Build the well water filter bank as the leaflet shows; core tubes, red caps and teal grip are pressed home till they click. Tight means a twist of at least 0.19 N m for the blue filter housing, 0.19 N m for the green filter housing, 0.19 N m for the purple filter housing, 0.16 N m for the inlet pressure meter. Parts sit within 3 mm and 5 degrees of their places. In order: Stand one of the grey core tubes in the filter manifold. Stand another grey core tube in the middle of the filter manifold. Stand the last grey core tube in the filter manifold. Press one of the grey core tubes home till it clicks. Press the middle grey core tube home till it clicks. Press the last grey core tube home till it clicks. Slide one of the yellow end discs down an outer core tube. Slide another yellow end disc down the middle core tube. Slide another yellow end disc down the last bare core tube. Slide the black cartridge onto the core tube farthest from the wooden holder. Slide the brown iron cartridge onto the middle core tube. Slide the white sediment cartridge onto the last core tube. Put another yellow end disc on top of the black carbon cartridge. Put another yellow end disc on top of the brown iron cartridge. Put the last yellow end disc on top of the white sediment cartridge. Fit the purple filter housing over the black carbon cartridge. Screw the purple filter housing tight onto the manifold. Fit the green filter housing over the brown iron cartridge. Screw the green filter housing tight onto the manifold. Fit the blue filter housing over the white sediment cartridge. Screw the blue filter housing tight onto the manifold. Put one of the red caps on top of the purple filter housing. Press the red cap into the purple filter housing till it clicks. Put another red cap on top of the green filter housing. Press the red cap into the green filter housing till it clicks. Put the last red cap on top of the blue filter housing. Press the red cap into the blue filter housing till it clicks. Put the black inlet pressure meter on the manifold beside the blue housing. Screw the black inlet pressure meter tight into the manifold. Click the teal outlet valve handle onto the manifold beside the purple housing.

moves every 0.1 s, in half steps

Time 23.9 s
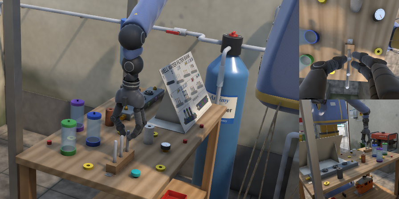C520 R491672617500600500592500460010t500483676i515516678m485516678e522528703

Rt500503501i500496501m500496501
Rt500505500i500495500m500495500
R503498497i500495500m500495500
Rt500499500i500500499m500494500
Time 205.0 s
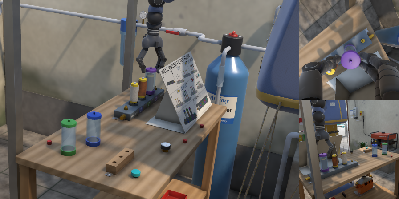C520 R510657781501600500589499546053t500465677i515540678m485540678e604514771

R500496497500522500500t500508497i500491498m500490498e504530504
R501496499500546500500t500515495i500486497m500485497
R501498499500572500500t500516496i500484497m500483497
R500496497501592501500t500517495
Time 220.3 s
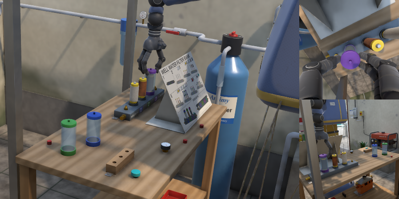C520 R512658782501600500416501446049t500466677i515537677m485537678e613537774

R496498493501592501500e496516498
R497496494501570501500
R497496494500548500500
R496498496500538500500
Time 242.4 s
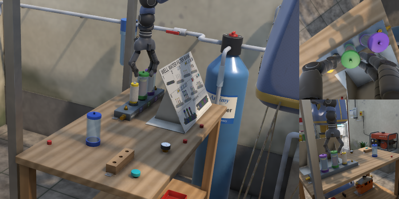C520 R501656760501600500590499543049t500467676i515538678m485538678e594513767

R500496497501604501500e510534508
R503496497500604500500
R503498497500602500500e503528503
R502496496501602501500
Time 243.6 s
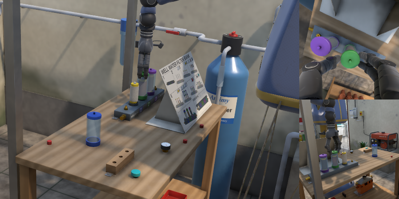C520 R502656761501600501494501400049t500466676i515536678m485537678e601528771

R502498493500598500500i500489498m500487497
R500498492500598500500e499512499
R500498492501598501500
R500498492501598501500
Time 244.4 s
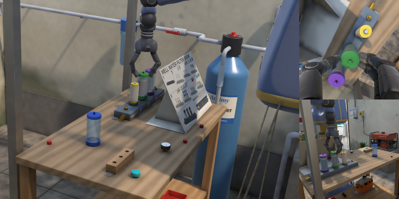C520 R503656760501600500400501504049t500465676i515536678m485537678e603535771

R498498491500596500500e497520497
R498498491501598501500t500515496i500491498m500490498e499520499
R498498491501598501500t500506499i500497500m500496500e499518499
R498498491500596500500t500499500i500501500m500501500e497520497
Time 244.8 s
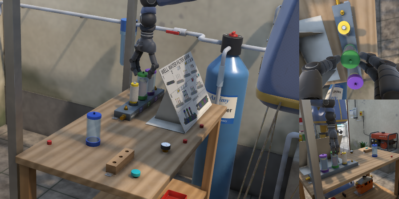C520 R503656760501600500428500569050t500465676i515537678m485538678e604539771

R497498494500570500500t500498500i500502500m500501500
R497498494500530500500t500496500i500503500m500502500
R500498494t500496500i500504500m500503500
Rt500493500i500504500m500505500
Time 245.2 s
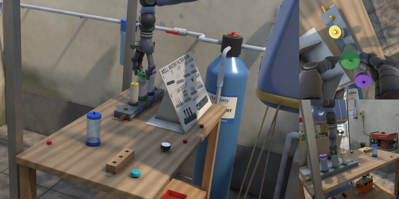C520 R502656760501600500445501583056t500462676i515540678m485540678e604540771

Rm500505500
Rm500503500
R500496497500482500500m500499500
R501496499500458500500e494478500
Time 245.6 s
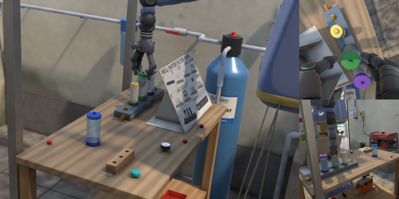C520 R502656759501600500437501578064t500456676i515542678m485544678e604540771

R503496497500432500500e489464499
R503494500500412500500
R501494499500404500500e490480498
R503498500500402500500
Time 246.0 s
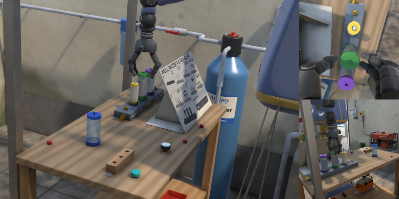C520 R503656760501600500403501525064t500456676i515542678m485543678e603533771

R503496500500400500500
R500496500500400500500e489484497
R500496500500400500500
R499496499500400500500
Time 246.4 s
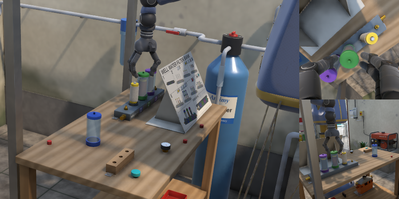C520 R502656760501600500408501461064t500456676i515542678m485543678e601529771

R501498499500400500500e489482497
R500496500500400500500
R500496500500400500500
R499496499500402500500
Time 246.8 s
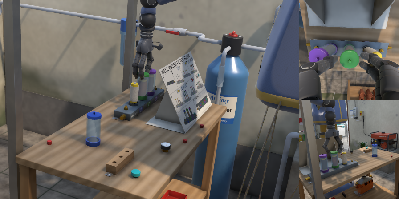C520 R502656761501600500458500409064t500456676i515542678m485543678e600525770

R499496496500408500500
R499496496501410499500
R499496496500406500500
R499496496500404500500
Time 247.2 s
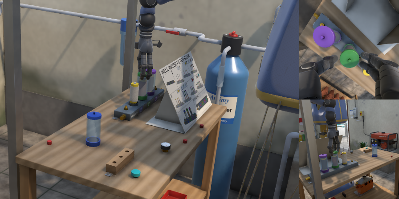C520 R502656761501600500534499406064t500456676i515542678m485543678e598522770

R500496497500402500500
R500496497500400500500e481476491
R499496496500400500500
R500496494500400500500
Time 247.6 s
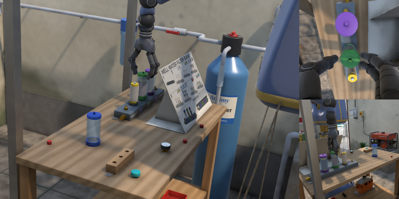C520 R501656760501600500588499453064t500456676i515542678m485543678e595517768

R500496494500398500500
R502496496500398500500e483478491
R500496494500396500500
R503496494500396500500e477472486
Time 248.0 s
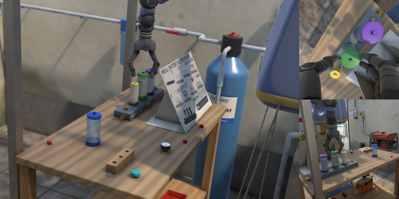C520 R501656760501600500598499518064t500456676i515542678m485543678e592511767

R503496494500396500500
R502494496500396500500
R503496494500394500500t500505500i500495500m500495500
R504496496500394500500e478474485
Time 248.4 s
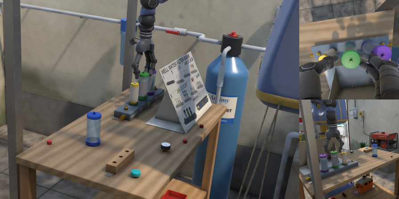C520 R502656759501600500549499587060t500458676i515541678m485541678e589504764

R504496496500408500500m500495500
R500494497500448500500t500505500i500501500m500495500
R500496497t500505500m500499500
R500498497500498500500i500501500
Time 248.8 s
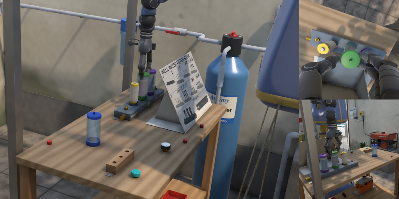C520 R502656759501600500518499598054t500463676i515540678m485539679e587500762

Rt500504500
Rt500501500i500499500m500498499
R500496497500508500500t500507498i500494499m500492498
R500498497500530500500t500513496i500489498m500486497e519546518
R500498497500556500500t500517495i500486497m500483496e535576530
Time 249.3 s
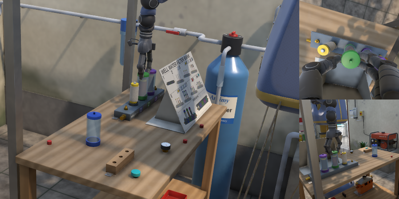C520 R502656759501600500523499597051t500466676i515539678m485539678e589503764

R500496500501582501500
R499496499501598501500i500487498m500483497
R499496496500602500500
R500496497500602500500
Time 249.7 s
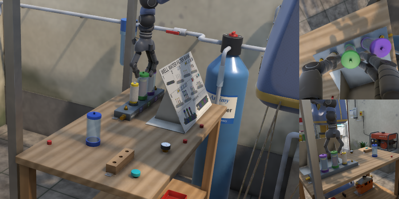C520 R501656760501600500581499559049t500467676i515538678m485538678e594514768

R500496497500600500500e504532504
R502496496501600501500
R502498496501600501500
R502496496500600500500e507528505
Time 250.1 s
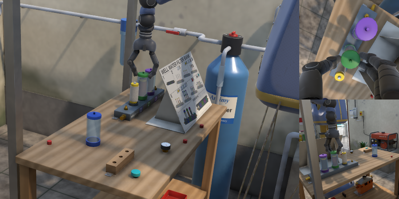C520 R501656761501600501599499489048t500466676i515537678m485537678e597520769

R502498496500600500500
R503496494500600500500
R503496494501598501500
R503498494501594501500e500508500
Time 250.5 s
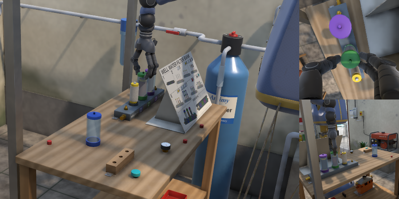C520 R502656761501600500573499431048t500466676i515537678m485537678e599525770

R502498493500590500500
R502496493500592500500
R502498493500596500500t500518495i500490498m500487497e503528503
R502498493501600501500
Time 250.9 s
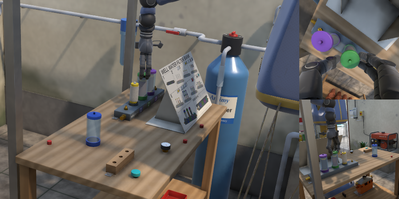C520 R502657761501600500503500400048t500465676i515536678m485536678e600528771

R502498493501600501500e501522501
R502498493499600501500
R502498493499600501500
R502498493500600500500e503526500
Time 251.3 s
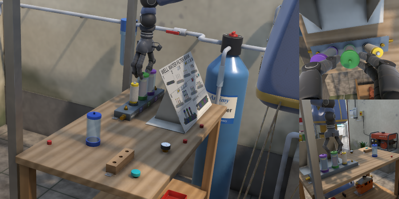C520 R503657761501600500435500424048t500465676i515536678m485536678e602532771

R500498492500600500500
R500498492500600500500e499520499
R500498492501600501500
R500498492501600501500
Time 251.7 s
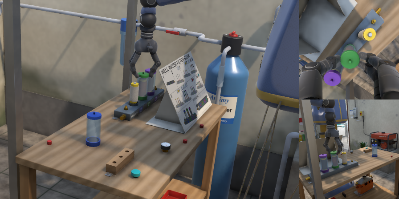C520 R503657760501600500401501488049t500465676i515536678m485536678e603536771

R500498492500600500500e501522499
R499498493500600500500i500491498
R498498491500600500500t500508498i500495499m500494499
R498498491500600500500t500499500i500499500m500499500e500518497
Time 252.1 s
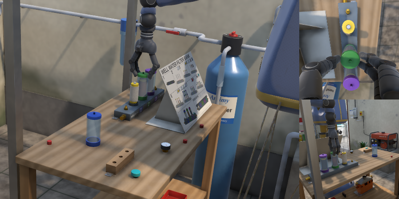C520 R503657760501600500413501550049t500466676i515537678m485537678e604540771

R499498493500582500500t500498500i500501500m500501500e497512497
R499498493500542500500t500497500i500502500m500502500
Rt500496500i500504500m500503500
Rt500493500i500506500m500505500
